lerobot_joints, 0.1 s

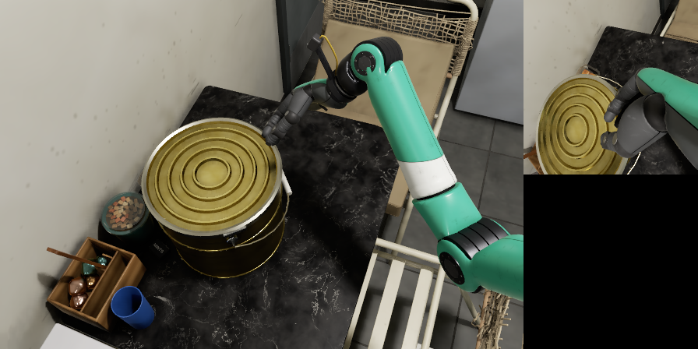R joints 41 31 94 32 -98 64, 686 -299 319, 48 72 -50, 38 -69 -62, 19, tips 22 39 153, 30 78 155, 6 78 155. Camera 401 253 1089, 29 -49 -83, -92 -38 -10
{"j1.pos": 41.5, "j2.pos": 30.5, "j3.pos": 93.6, "j4.pos": 32.2, "j5.pos": -98.0, "j6.pos": 63.9, "grip.pos": 16, "thumb_x.pos": 21.5, "thumb_y.pos": 38.5, "thumb_z.pos": 153.3, "index_x.pos": 29.6, "index_y.pos": 77.7, "index_z.pos": 154.7, "middle_x.pos": 5.6, "middle_y.pos": 77.6, "middle_z.pos": 154.9}

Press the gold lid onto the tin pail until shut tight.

{"j1.pos": 37.3, "j2.pos": 32.8, "j3.pos": 92.2, "j4.pos": 26.2, "j5.pos": -96.8, "j6.pos": 50.8, "grip.pos": 16, "thumb_x.pos": 21.6, "thumb_y.pos": 38.0, "thumb_z.pos": 153.4, "index_x.pos": 29.5, "index_y.pos": 77.9, "index_z.pos": 155.1, "middle_x.pos": 5.6, "middle_y.pos": 77.8, "middle_z.pos": 155.1}
